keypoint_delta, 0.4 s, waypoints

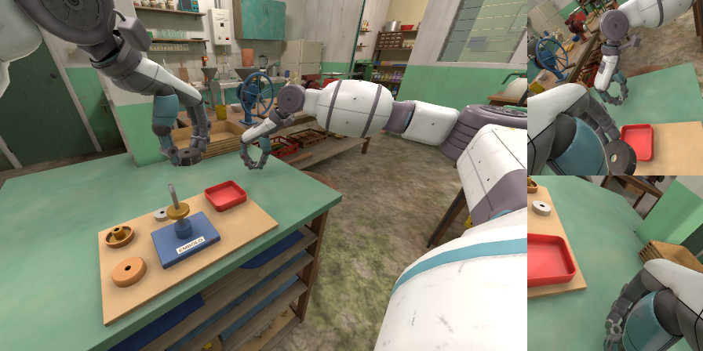R -29 339 630, 0 100 1, -98 0 19, 10, tips 21 41 153, 29 74 154, 6 70 155. L -156 170 380, 0 100 -1, -39 -1 -92, 50, tips 21 -22 153, 29 -92 155, 5 -92 155. Base. Camera 393, 0 52 85, 100 0 0

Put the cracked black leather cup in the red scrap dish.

R500500500490499502510499498t503515495i500489496m501498499 L538536579512501513487499493t500490499i501507499m500505499 B500500500
